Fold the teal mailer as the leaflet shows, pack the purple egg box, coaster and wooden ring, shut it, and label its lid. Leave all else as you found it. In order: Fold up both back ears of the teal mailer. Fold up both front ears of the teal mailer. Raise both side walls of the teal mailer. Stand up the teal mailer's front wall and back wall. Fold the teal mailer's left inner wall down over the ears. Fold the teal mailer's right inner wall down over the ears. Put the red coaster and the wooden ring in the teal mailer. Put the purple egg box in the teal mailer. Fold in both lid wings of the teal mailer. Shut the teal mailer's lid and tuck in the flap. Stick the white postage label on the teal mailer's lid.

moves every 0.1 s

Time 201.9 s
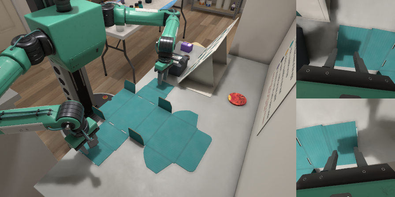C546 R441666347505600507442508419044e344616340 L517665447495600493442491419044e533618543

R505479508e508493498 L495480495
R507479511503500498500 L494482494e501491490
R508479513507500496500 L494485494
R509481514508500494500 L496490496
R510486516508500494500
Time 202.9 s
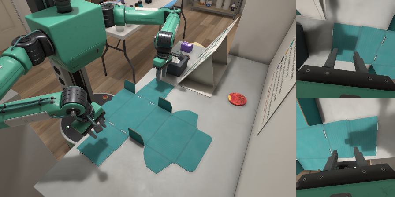C546 R448656357512598517443521421044e350614339 L515658444494600493442491419044e534614539

R490510489
R493506492
R497501497
hold
hold
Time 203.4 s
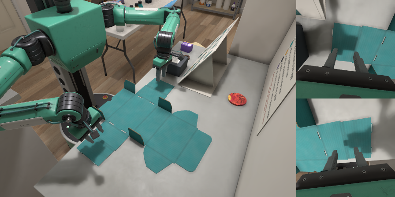C546 R446658354512598517443521421044e347615340 L515658444494600493442491419044e533614539

R500490502 L500491501
R500481502 L500482501
R500479502 L499479501
R499482501 L499482501
R500489501 L500489501
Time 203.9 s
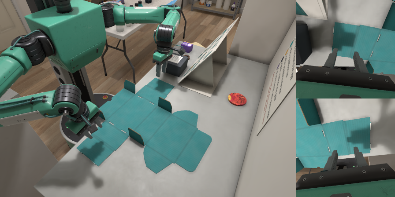C546 R446650354512598517443521421044e347613340 L515650444495600493442491419044e534611538

R500495501
hold
hold
R494507493498500501500 L502508505498500501500
R488516484496500503500 L505518510496500503500
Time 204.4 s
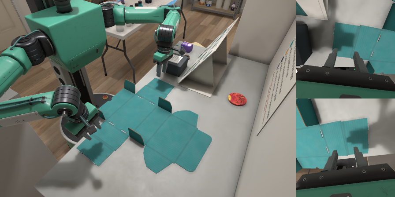C546 R445652352511598515442518420044e347613340 L516653445493599491442489420044e534611540

R483524477494500504500 L508526513494500504500
R481528474494500504500 L508529514493500504500
R485529479495500503500 L506527510495500503500
R491526488497500502500 L503522505
R496522495e500502500 L500518501
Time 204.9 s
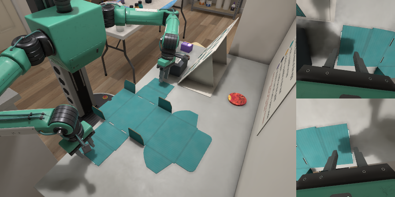C546 R438667342505600507442509419044e341616341 L519667450488598483443480421044e533620551

R499518499499500500500 L499514500e499506498
R501510503e503503500 L497508498e500501498
R503505507 L495503496
R504502508 L495501494
R505498508 L496499494
